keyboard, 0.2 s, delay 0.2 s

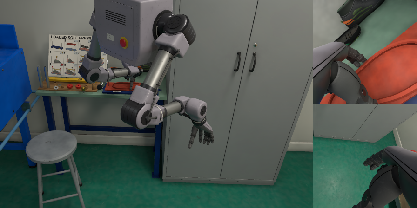R 226 844 1062, -14 96 -26, 63 29 72, 96, tips 15 -12 123, 26 105 124, 5 106 125, -16 106 122, -40 102 103. L -130 876 1715, -5 100 -1, -4 -2 -100, 96, tips 15 9 124, 26 -102 125, 5 -103 126, -11 -40 66, -27 -38 59. Base. Camera 1691, 2 51 86, 100 -4 0

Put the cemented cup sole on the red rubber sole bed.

L> a8 r17 w24 i1 q1 j1 x9 thumb 0 -4 0 index -1 5 0 middle 0 4 -1
